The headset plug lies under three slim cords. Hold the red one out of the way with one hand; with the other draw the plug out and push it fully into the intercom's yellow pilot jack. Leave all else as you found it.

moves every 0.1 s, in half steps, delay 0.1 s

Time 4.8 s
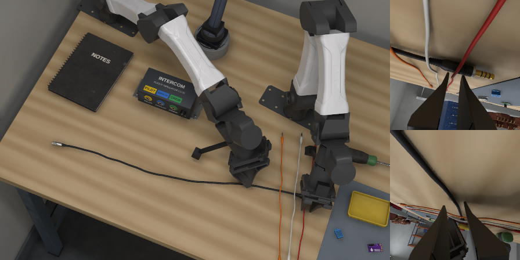C562 R559864410554573459522535591026 L593868393484578440597500475019

R489556528516500509497
L499518508506498501497
R489554527516500509497
L498518511506500501497
R491552526516500507497
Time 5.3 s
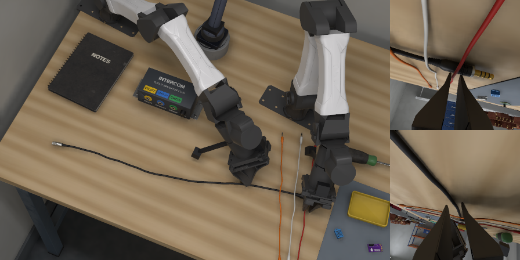C562 R559865411554573459522535591020 L594869393485578440597500476009

L496518511506500501497
R493552526514500508497
L496518511506500501497
R490552524514500508497
L496518511
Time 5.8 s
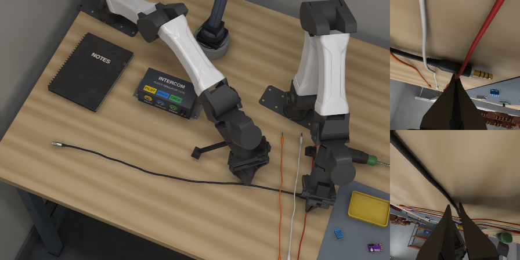C562 R559865411554574459522535591011 L594869393485578439597500476001

R492552524514500508497
hold
R490552524516500507497 L496518511506500501508
hold
R493554530516498509500 L498514511504500501508
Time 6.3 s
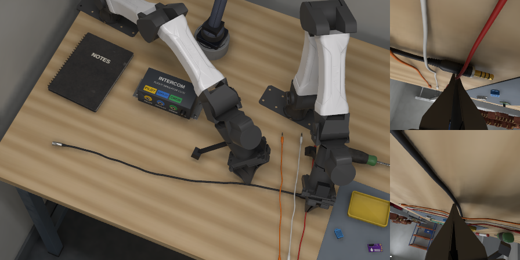C562 R559865410554573458522535591000 L594869393485578440597500476002

L499492506500502502500
L500470502496502503500
L510450498492500503500
L526440489486496503500
L541446488480494502500
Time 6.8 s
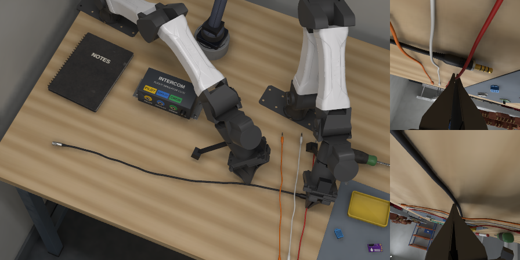C562 R559865410554573458522535591000 L595864394484577439597501476002

L547460491476494502500
L544470496480494502500
L533482500486494501500
L517494503
L507500505496500501500
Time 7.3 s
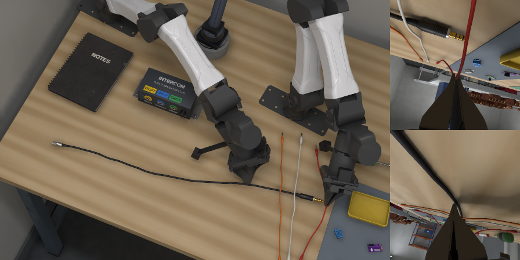C562 R559865410554573458522535591000 L604856392487568428598499481002

hold
hold
hold
hold
hold
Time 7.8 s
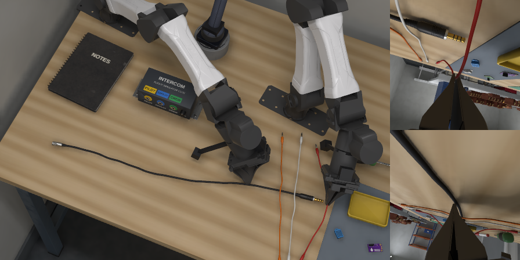C562 R559865410554573458522535591000 L605857393487568427598499481002

R491554530516498509516
hold
hold
hold
R491562540
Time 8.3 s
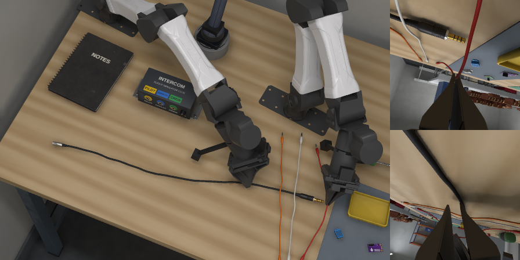C562 R559864409554572457522537590016 L605857393487568427598499481002

R490570543522498510500
R488580545525498512500
R488580545
hold
hold
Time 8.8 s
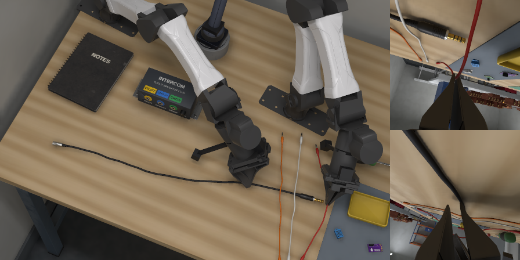C562 R559864409554572457522537590016 L605857393487568427598499481002

R490542524519502505503
R494510509516506499506
R500508512522508496500
R501514516524510496500
R499514514520510496500
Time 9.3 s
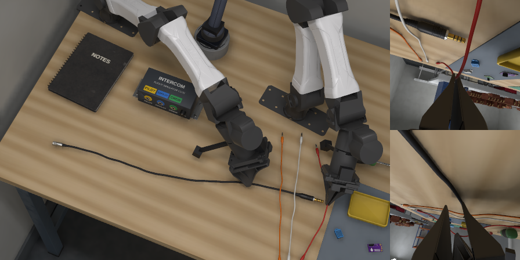C562 R559864410554574460527530592022 L605857393487568427598499481002

R499510508513508495500
R502508502505504495500
R500512498501502496503
R496520503504502499500
R494526509508502501500
